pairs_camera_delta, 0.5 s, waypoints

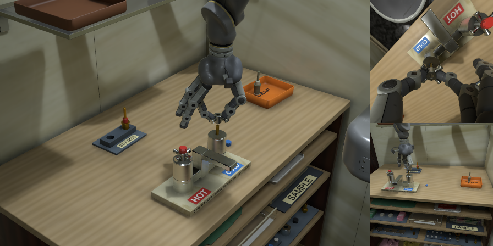R 88 -23 1393, -1 86 51, -99 5 -10, 15, tips 0 -20 175, 30 95 176, 0 18 177, -30 99 175. Camera 860, 0 -86 -51

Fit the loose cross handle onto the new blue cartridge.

position x=+0 y=+3 z=+2 rotation rx=-0.5 ry=+0.0 rz=+0.1 grip=-15 thumb thumb_x=+0 thumb_y=+18 thumb_z=-8 index index_x=+0 index_y=+0 index_z=+0 middle middle_x=+0 middle_y=-29 middle_z=-14 ring ring_x=+0 ring_y=-5 ring_z=+2
